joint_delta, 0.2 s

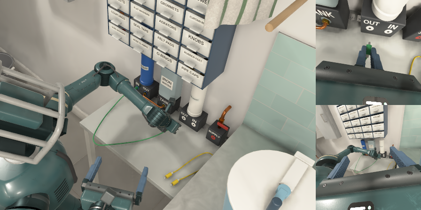R joints 66 35 6 129 -77 81 14, 313 -132 453, 32 94 -7, 95 -32 4, 110. L joints 82 54 -90 105 -136 88 94, 548 339 49, 48 43 -77, 66 -75 -1, 13. Torso joints 252. Base. Camera 316 -580 1149, 11 68 -72, 99 -9 7

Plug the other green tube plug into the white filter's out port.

R492500504504500500498500 L484487513451495498501487 T503 B500500500
